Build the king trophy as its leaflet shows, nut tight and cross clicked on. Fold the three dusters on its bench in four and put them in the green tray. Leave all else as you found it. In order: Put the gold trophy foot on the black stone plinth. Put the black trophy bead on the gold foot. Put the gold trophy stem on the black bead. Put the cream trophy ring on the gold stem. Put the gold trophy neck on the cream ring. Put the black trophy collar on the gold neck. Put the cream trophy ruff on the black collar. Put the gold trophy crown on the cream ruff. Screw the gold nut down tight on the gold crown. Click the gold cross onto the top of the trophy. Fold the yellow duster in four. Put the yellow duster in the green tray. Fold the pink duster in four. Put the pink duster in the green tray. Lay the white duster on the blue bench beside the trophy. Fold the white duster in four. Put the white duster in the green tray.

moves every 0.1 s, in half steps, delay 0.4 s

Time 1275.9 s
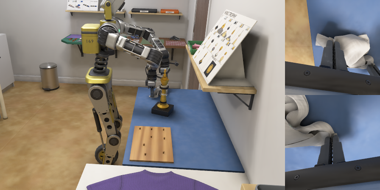C524 R524690662505600500486501401004e520601599 L551676692514599495469500405003e517599757

hold
hold
hold
hold
hold
hold
hold
R499504496
hold
R499506498
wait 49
R500500500
hold
hold
hold
hold
R500502500500500500506
hold
hold
hold
R500500500500500500495
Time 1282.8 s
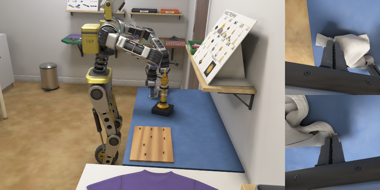C524 R524690662504600500486500401009e520601599 L551676692514599495469500405003e517599757

hold
hold
hold
hold
R500502500500500500490
hold
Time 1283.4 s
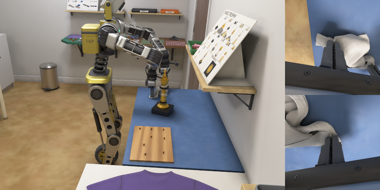C524 R524690662504600500486500401003e520601599 L551676692514599495469500405003e517599757

hold
R503492497 L500492500500492500500
R506482494499498498500 L501484502498482501500
R510468491499496496500 L499474504498474501500
R511458490499496496500 L497468505497470499500
R513456489501496496500 L499466503497468499500
R514456491501496496500 L499466503497466499500
R514454491499496496500 L497466503496466499500
R514454491499496496500 L497466505496466499500
